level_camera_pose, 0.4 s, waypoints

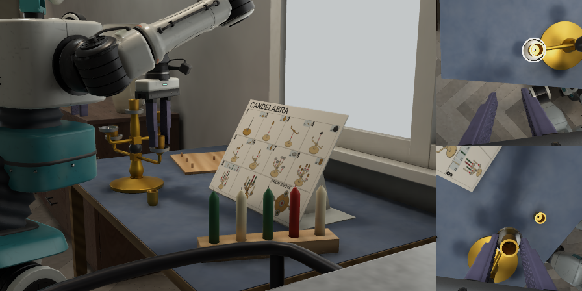R -159 250 1325, 0 100 0, -54 0 -84, 39. L -420 193 1508, 0 100 0, 68 0 -74, 44. Base. Camera 401, 0 19 98, 100 0 0
R460562581500600500446500416039 L395548627500600500568500426044 B500500500

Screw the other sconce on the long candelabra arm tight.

R460562581500600500508500400039
